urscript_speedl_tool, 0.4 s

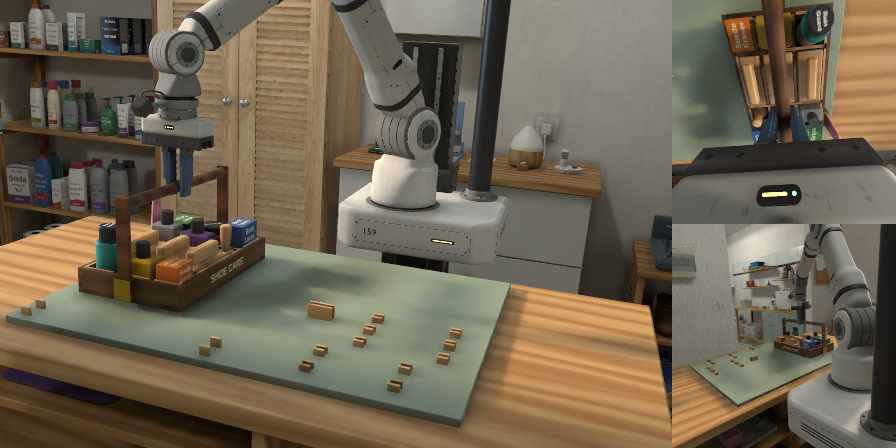R -256 270 1135, -1 100 0, -94 -1 35, 17. Base. Camera 440, 1 27 96, 100 -5 0

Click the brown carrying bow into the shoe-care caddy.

speedl(in_tool([-0.002, 0.000, 0.024, 0.00, 0.00, 0.00]), a=5)
rq_move(234)
set_base([0.000, 0.000, 0.000])
